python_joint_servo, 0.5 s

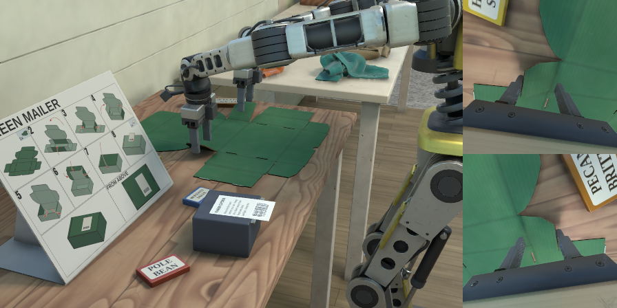R joints 70 22 -85 53 82 -73 30, 567 -164 40, 1 12 -99, 0 -99 -12, 60. L joints 78 19 -104 51 99 -66 30, 568 152 39, 0 -12 -99, 0 -99 12, 61. Torso joints 437. Base. Camera -26 1405 612, 35 -85 -40, -93 -38 0
right.servo_j([1.223, 0.389, -1.478, 0.923, 1.437, -1.278, 0.524])
right.gripper.move(0.060)
left.servo_j([1.361, 0.339, -1.808, 0.885, 1.719, -1.149, 0.518])
left.gripper.move(0.061)
torso.move(0.437)
base.move(0.000, 0.000, 0.000)

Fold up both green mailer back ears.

right.servo_j([1.290, 0.349, -1.506, 0.968, 1.469, -1.318, 0.612])
left.servo_j([1.434, 0.300, -1.825, 0.935, 1.747, -1.186, 0.599])
left.gripper.move(0.060)
